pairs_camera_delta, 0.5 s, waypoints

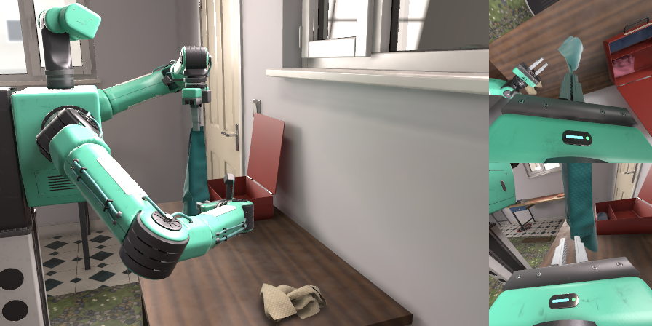R -120 125 1291, -52 -5 85, 85 -13 51, 17. L -148 -113 1361, 1 97 22, 26 -22 94, 2. Base. Camera 618, -2 -97 -23

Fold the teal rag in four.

R: position x=-1 y=-2 z=+7 rotation rx=+0.0 ry=-1.1 rz=-0.2 | L: position x=+4 y=+0 z=-1 rotation rx=-0.1 ry=+14.8 rz=+3.3 grip=-1 | base forward=+0 left=+0 turn_left=+0.1
